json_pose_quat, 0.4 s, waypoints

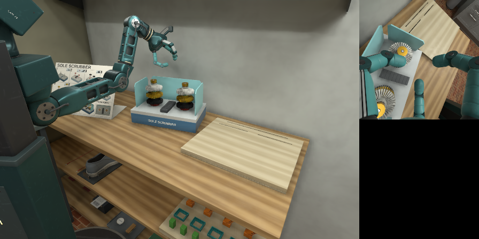R 520 -402 1135, -23 -67 -70, -95 31 1, 50, tips 0 -33 138, 29 17 137, -29 17 138. Base. Camera -546 -520 1366, 89 7 -45, 8 -100 0
{"arm": {"position": [0.520, -0.402, 1.135], "rotation": [0.315, 0.544, -0.745, 0.222], "gripper": 0.050, "thumb": [0.000, -0.033, 0.138], "index": [0.029, 0.017, 0.137], "middle": [-0.029, 0.017, 0.138]}, "base": [0.000, 0.000, 0.000]}

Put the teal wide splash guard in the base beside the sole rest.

{"done": true}
